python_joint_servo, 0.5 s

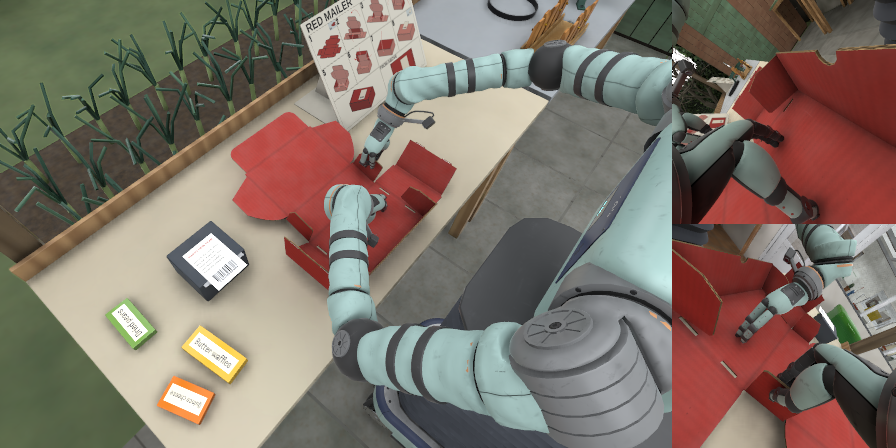R joints 57 41 -64 72 116 -59 -49, 519 -122 64, 9 0 -100, 3 100 0, 0, tips 12 32 104, 18 41 105, 4 42 104. L joints 39 18 -48 78 80 -68 -32, 437 -16 13, 11 -2 -99, 2 100 -2, 81, tips 13 8 102, 17 -89 104, 4 -89 105. Torso joints 305. Base. Camera 166 457 829, 33 -42 -84, -76 -65 3
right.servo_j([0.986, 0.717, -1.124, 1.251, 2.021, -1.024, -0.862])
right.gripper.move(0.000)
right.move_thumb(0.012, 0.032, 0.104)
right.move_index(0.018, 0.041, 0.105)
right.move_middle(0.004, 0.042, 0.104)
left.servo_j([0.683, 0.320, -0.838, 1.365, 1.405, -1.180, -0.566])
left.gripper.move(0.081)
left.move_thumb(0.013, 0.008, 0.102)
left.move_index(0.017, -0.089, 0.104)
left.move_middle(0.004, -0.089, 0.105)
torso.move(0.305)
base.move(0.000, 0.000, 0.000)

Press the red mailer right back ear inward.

right.servo_j([0.856, 0.878, -1.157, 1.656, 1.484, -0.695, -0.678])
right.move_thumb(0.016, 0.057, 0.092)
right.move_index(0.015, 0.022, 0.095)
right.move_middle(0.004, 0.036, 0.101)
left.servo_j([0.687, 0.307, -0.845, 1.330, 1.397, -1.178, -0.577])
left.gripper.move(0.069)
left.move_thumb(0.013, 0.005, 0.103)
left.move_index(0.017, -0.088, 0.104)
left.move_middle(0.003, -0.086, 0.107)
torso.move(0.304)
